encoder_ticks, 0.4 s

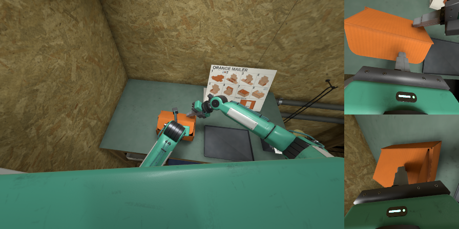R joints 30 39 -53 92 78 -52 41, 561 -129 145, 14 65 -75, -17 -72 -67, 0. L joints 0 -5 -41 108 -13 -82 27, 456 -66 170, 47 -19 -86, -22 -97 9, 0. Torso joints 924. Base. Head -3 58. Camera 123 -6 851, 53 -3 -85, -5 -100 0
2387,2491,1440,3091,2930,1459,2515,0,2048,1989,1580,3273,1896,1118,2359,0,924,0,0,2048,2015,2703

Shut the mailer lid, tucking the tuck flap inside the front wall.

2387,2483,1439,3073,2936,1462,2500,0,2061,1988,1588,3228,1907,1151,2357,0,924,0,0,2048,2016,2703
